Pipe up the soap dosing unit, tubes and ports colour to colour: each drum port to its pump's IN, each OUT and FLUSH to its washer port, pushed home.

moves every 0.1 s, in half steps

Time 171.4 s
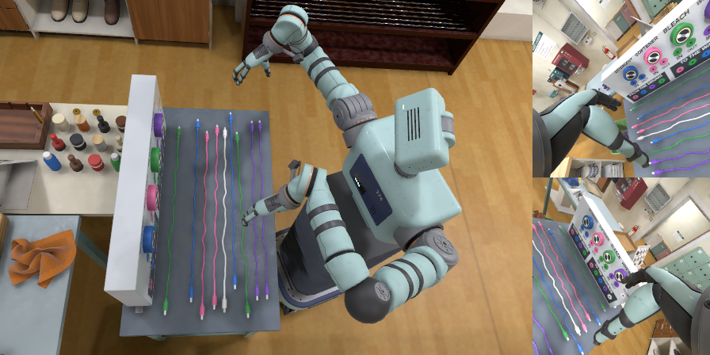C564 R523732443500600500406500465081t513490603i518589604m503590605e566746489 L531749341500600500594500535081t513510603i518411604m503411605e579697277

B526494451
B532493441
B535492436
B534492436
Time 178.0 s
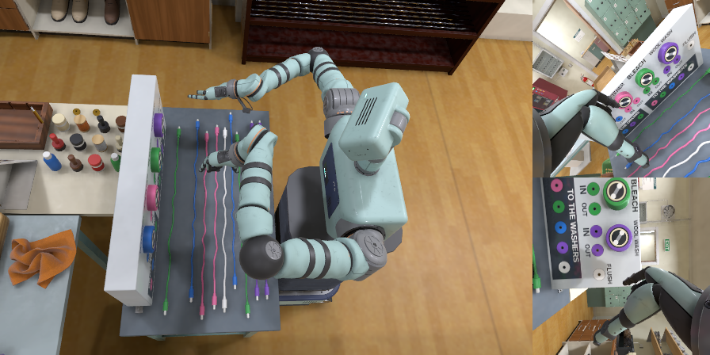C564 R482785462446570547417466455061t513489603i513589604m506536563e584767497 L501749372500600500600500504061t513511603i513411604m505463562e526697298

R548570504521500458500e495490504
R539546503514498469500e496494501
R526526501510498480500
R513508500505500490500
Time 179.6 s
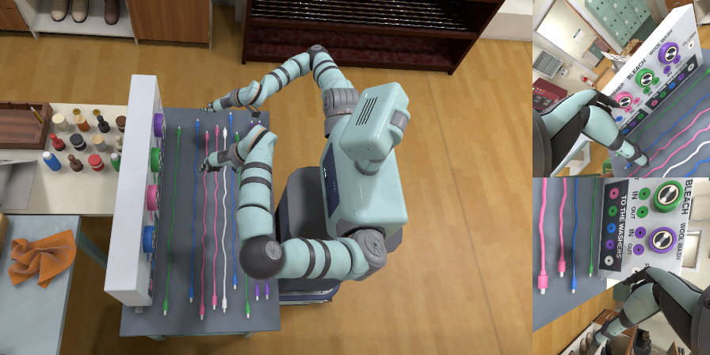C564 R493800464469575558412500452061t513489603i513589604m506536563e583766497 L501749372500600500600500504061t513511603i513411604m505463562e526697298

R470520487500510500500t500507501i500493501 L479558431485500499500t500495502i500505502
R464522483500512500500t500510498i500489496 L475566418483500500500t500476504i500523504m500500498
R464522481500512500500t500512494i500488492 L475566418483500500500t500498501i500502501m500501500
R466522482500512500500i500491488 L478566421483500500500m500500501
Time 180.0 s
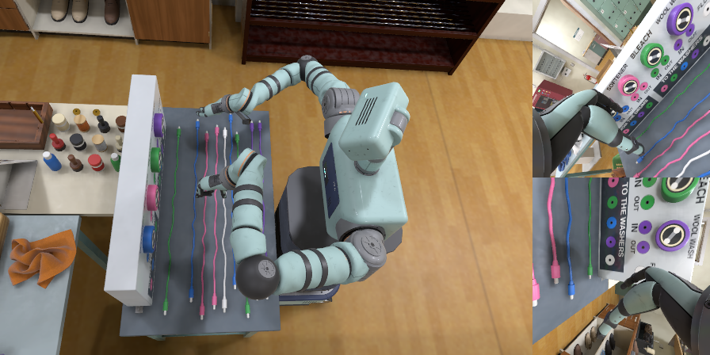C564 R486806461474576560409501460044t512499602i513575602m506536563e575775491 L495763355501599488600500504041t513497606i513425607m505463561e525705288

R467522484501512502500i500491489 L479566423483500500500i500490498m500500501e498548458
R467522484501510502500t496498492i500490494 L479566423483500500500e500552458
R467522484500510500500i501490497 L478566421481500500500e501552461
R465524485500512500500t499499488i501494499 L478566421481500500500
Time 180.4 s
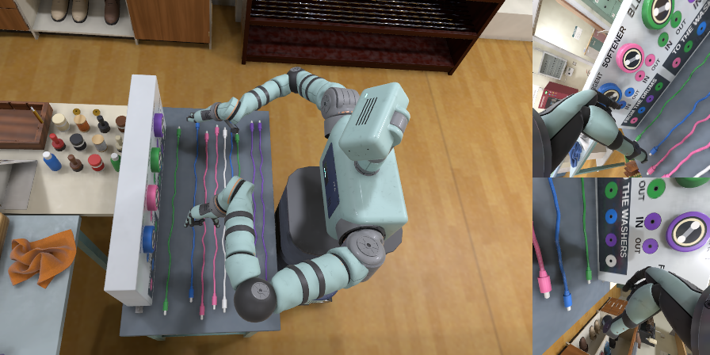C564 R478812458479576562405500468030t513507598i513564592m506536563e567783483 L490779338501597475600500504055t513506604i513415605m505463563e525716278

R466526487501512502500t500506492i501495500 L476568421483500500500
R469526490501512502500t501510495 L476568421483500500500
R472526493500512500500t501510497 L478566421483500500500
R475526494500510500500t501505499i500499500 L478566421483500500500
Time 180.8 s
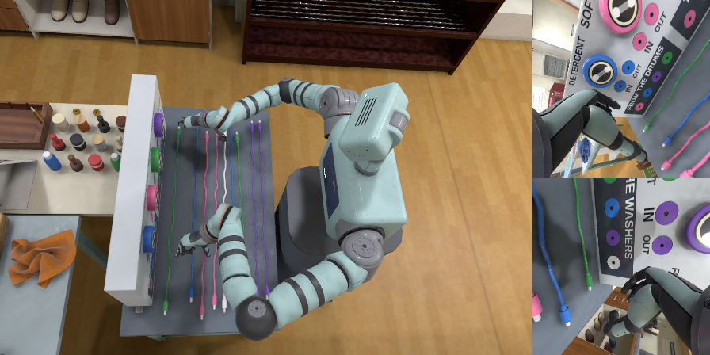C564 R470819456485575564403501477020t514515591i514559592m506536563e560788475 L484794320502592462600500504055t513507604i513415605m505463563e527726270

R475526496499510503500 L477566423483500500500
R478526497499510503500t500501500 L477566423483500500500
R478528499500508500500t500503500 L477568425483502500500
R480526503500508500500t500504499i501494498m500500499 L473570431482502502500
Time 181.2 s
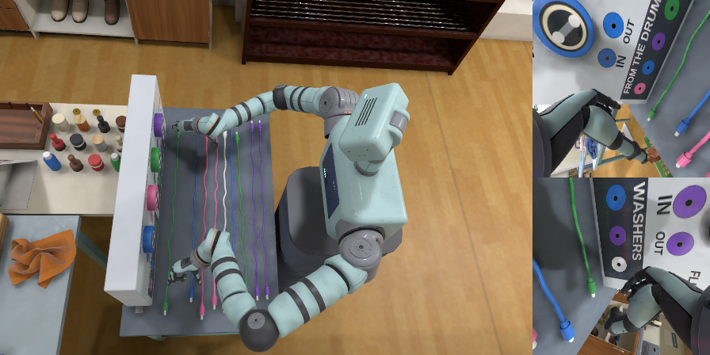C564 R465825455490576565401500485016t514518591i514559592m506536563e555790469 L478810302502587450600499503055t513507604i513415605m505463563e530736265

R482528502500510500500t500501500i500499500 L470574441482500502500
R481528505500510500500t500504499i500496499 L467574456485500499500e488548526
R481528505500508500500t500500501i499503501 L464572470485500501500e484548538
R480528503501508502500 L462572482485502501500
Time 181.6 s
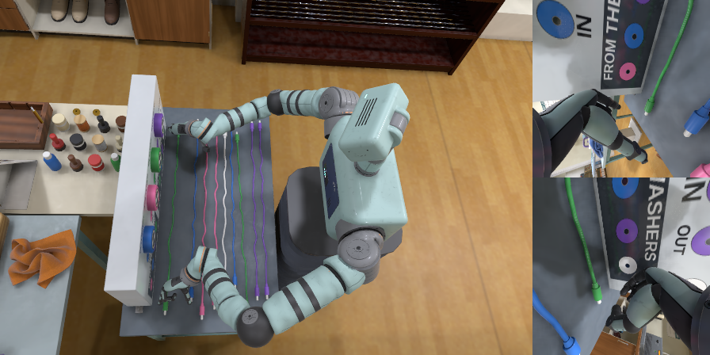C564 R460832456495576565400500492011t514522590i514555591m506536562e551791464 L471827291503579439600499504055t513507604i513415605m505463563e528746269

R484526504501508502500t500499500 L464568489487502500500
R492514501498506501500i500501500 L480540497
R500502500 L494510502499500503500
hold
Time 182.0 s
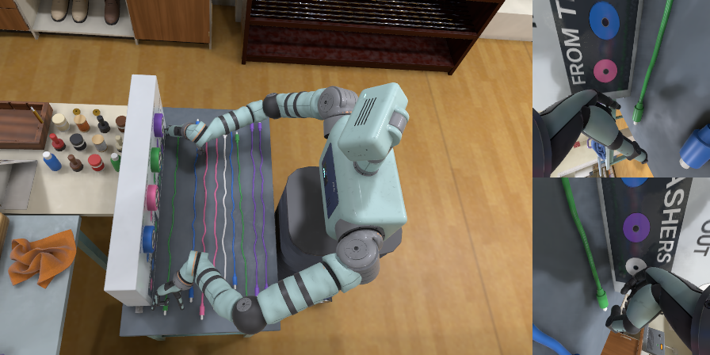C564 R457837457498576565400500496014t514521590i514558592m506536562e549791461 L465837289503575434600499503055t513507604i513415605m505463563e527755276

hold
hold
hold
R500498500
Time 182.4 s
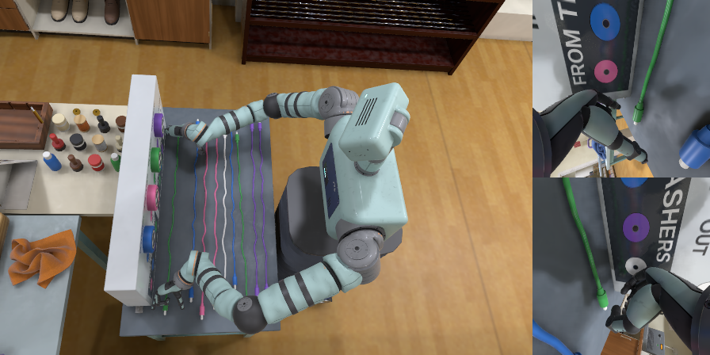C564 R458836457497576565400500496014t514521590i514558592m506536562e549791461 L465837290502575434600500503055t513507604i513415605m505463563e527755276

R501498502 L502494499
hold
hold
hold
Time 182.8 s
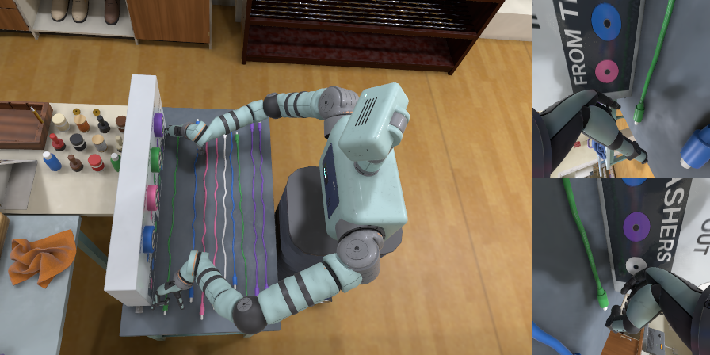C564 R458837457497576565400500496014t514521590i514558592m506536562e549791461 L465836289502575434600500503055t513507604i513415605m505463563e527754276

R503516501500502500500 L517502511500502500500t500495499i500505499
R503534503500504500500 L526508520500504500500t500492496i500511492
R504534501 L517520513t500488490i500511489
R504528499 L505526502t500488487i500510487
